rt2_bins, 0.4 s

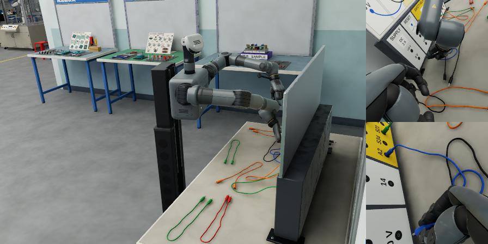R 647 -36 67, 96 -6 -27, -24 -64 -73, 0, tips 16 36 123, 24 56 126, 6 42 122, -14 43 57. L 527 257 187, 0 -3 -100, -50 86 -3, 15, tips 17 -25 108, 26 -68 109, 6 -44 75, -13 -41 66. Base. Camera 613 -1817 921, -30 87 -39, 95 30 -6

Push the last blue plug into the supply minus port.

0 134 124 124 123 130 123 255 128 128 128 128 128 128 128 128 128 128 128 128 125 141 131 133 128 131 215 128 128 128 128 128 128 128 128 128 128 128 128 128 128 128
